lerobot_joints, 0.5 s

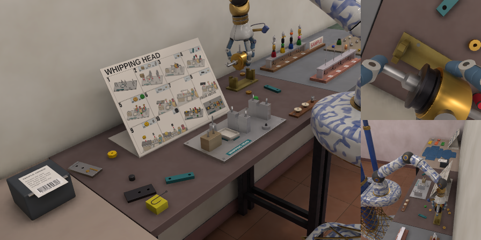R joints -13 49 -37 75 24 64 -113, 615 -104 109, -1 -10 -100, 1 99 -10, 74, tips 0 -53 146, 35 22 147, -34 22 147. Torso joints 502. Base. Camera -257 1056 581, 66 -60 -45, -70 -71 -9
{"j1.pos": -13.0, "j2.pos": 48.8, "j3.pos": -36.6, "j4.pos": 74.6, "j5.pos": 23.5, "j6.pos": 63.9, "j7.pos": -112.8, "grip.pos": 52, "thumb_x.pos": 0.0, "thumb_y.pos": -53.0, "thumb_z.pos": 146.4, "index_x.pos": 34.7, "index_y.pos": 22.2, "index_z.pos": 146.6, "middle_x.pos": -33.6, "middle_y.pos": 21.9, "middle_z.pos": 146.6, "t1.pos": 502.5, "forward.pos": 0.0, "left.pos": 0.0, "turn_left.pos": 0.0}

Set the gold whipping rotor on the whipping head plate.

{"j1.pos": -28.9, "j2.pos": 35.4, "j3.pos": -42.0, "j4.pos": 92.0, "j5.pos": 19.8, "j6.pos": 62.2, "j7.pos": -105.8, "grip.pos": 41, "thumb_x.pos": 0.0, "thumb_y.pos": -36.0, "thumb_z.pos": 144.4, "index_x.pos": 3.7, "index_y.pos": 10.2, "index_z.pos": 135.6, "middle_x.pos": -2.6, "middle_y.pos": 9.9, "middle_z.pos": 134.6, "t1.pos": 502.3, "forward.pos": 0.0, "left.pos": 0.1, "turn_left.pos": 0.0}
